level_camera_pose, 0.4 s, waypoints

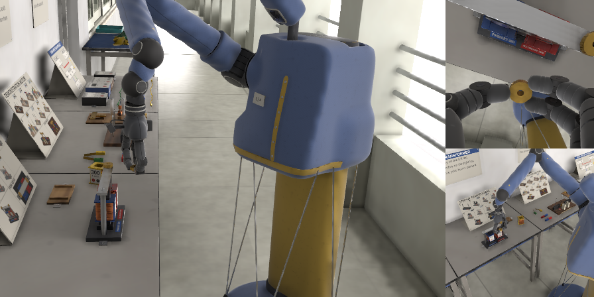R -235 609 1532, 0 100 1, -38 0 92, 19, tips 0 -23 159, 15 19 160, -15 17 160. Base. Camera 780, 1 33 95, 100 -4 0
R441652633500600501462500592019t500500500i500500500m500500500 B500500500

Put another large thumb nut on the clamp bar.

R435652625500600500425500566004t500507497i500493497m500496498
